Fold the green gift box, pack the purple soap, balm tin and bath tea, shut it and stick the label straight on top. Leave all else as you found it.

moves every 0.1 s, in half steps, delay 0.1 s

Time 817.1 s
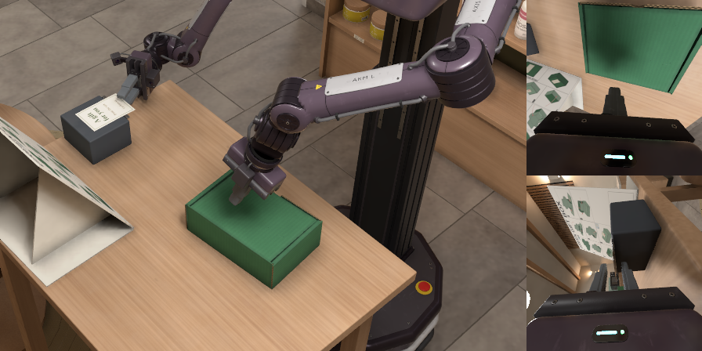C546 R425830619470500405500600500025e492764665 L494809526466594507573531439000e583709507

R503496500
hold
hold
hold
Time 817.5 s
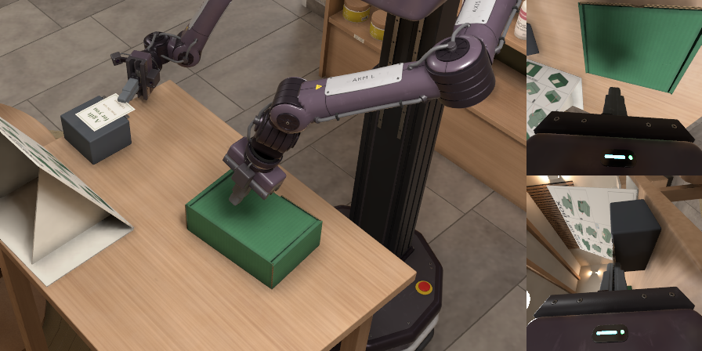C546 R425830619470500405500600500000e492764665 L494809526466594507573531439000e583709507

hold
hold
R500470500e492488528
R500442497e476464568
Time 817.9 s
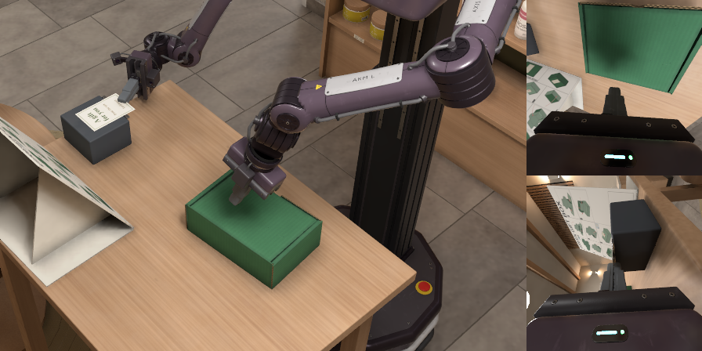C546 R425827619470500405500600500000e492763668 L494809526466594507573531439000e583709507

R512438487499498501500e454434586
R533450479500498500500e445422581
R540458475e448424558
R558472459503498497500e463438542
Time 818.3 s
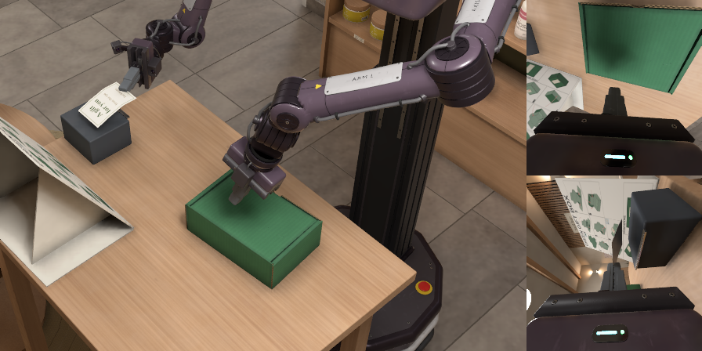C546 R429816615470501404500600500000e481747685 L494809526466594507573531439000e583709507

R582486434504496496500e477458525
R596494420504494496500
R594496418504494496500
R593498420503496497500
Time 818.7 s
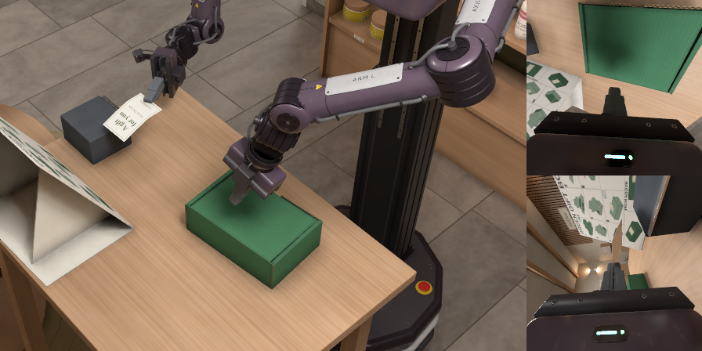C546 R445815601473504404504600503000e478741688 L494809526466594507573531439000e583709507

R593498420503496497500
R596498420504494496500
R594496421504494496500
R596498420504496496500
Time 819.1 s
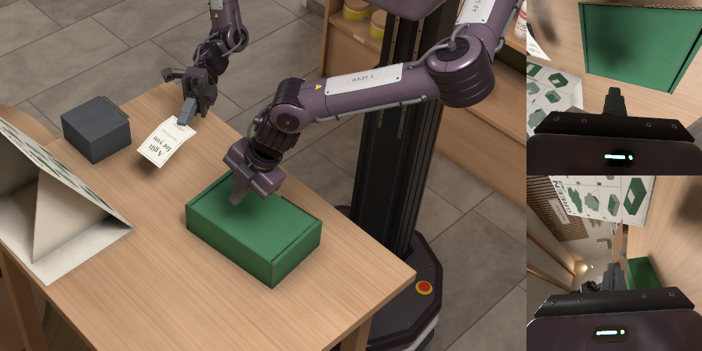C546 R465815582476508403506600506000e477743686 L494809526466594507573531439000e583709507

R593498420506496497500e508532466
R593498420504494496500e509536462
R593498420504494496500e517540459
R594498421504496496500e524542457
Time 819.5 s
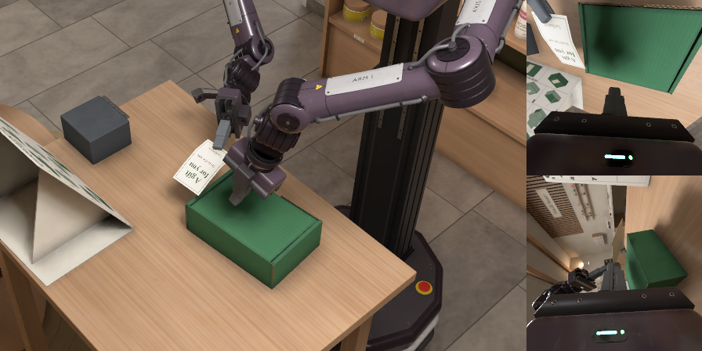C546 R486815564480511403509599510000e480750679 L494809526466594507573531439000e583709507

R594498421504496496500
R578514436506496497500
R554536455
R529544475501498499500
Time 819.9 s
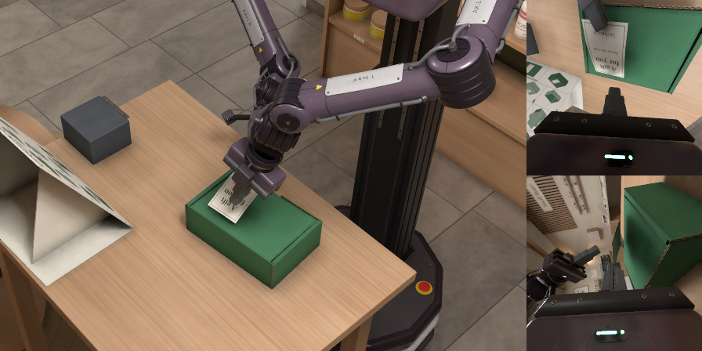C546 R504817549483515403511598513000e486759669 L494809526466594507573531439000e583709507

R510536493
R501524501
R502514504
hold
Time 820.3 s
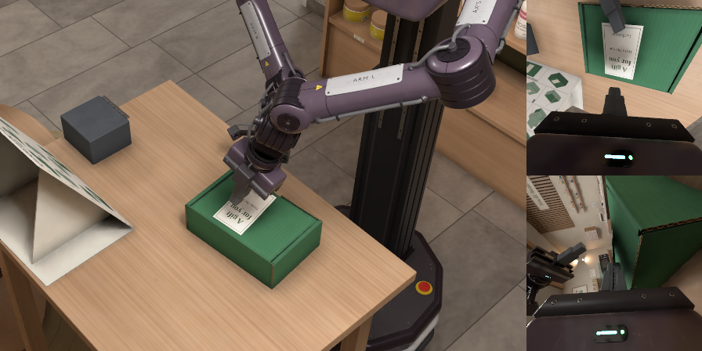C546 R506825546483515403512598514000e492764664 L494809526466594507573531439000e583709507

R501500501
hold
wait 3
R500500503
hold
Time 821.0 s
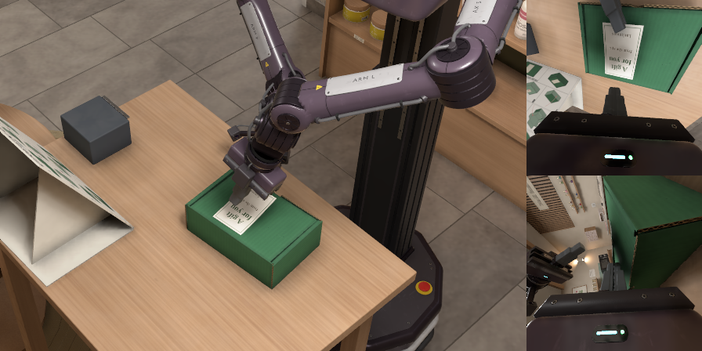C546 R506825546483516403512598514000e492764664 L494809526466594507573531439000e583709507

hold
R501490501
R501482501
R504486507500502500500
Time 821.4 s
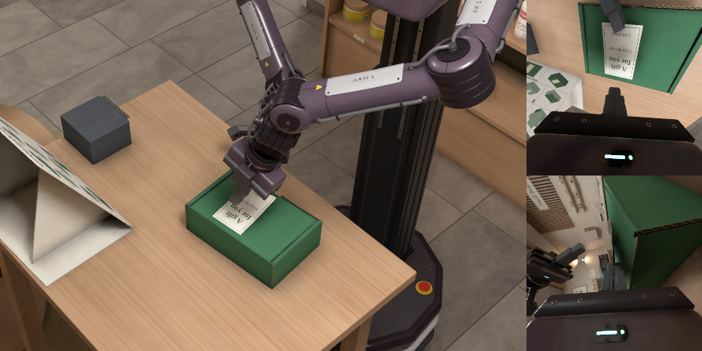C546 R506824547483516403512598514000e492764664 L494809526466594507573531439000e583709507

R507496513
R507506510
R503512503
R500510500
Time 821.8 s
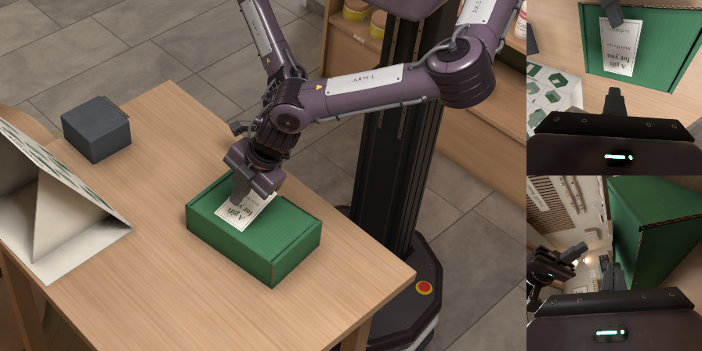C546 R506823548483516403512598514000e492764666 L494809526466594507573531439000e583709507

R500506500
hold
hold
hold
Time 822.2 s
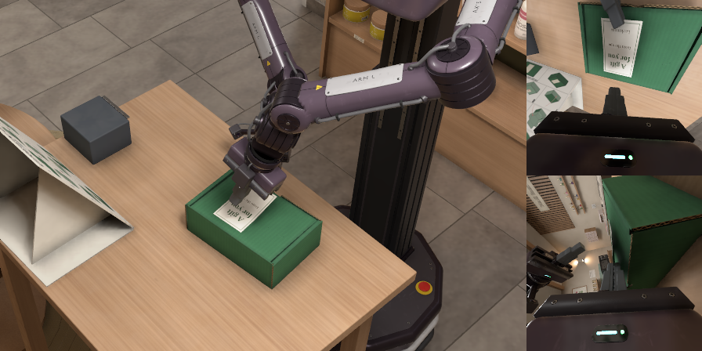C546 R506825548483516403512598514000e493764665 L494809526466594507573531439000e583709507

L489520512499500499500
L478542520
R501498501 L478548523
L482546516
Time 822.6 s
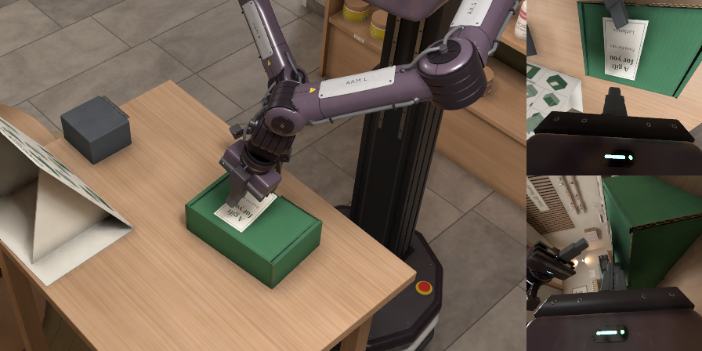C546 R506825548483516403512598514000e493764665 L491814528466594507573530439000e579712509

L492546509e484540520
L500544503e492538517
L503532500
L503520500
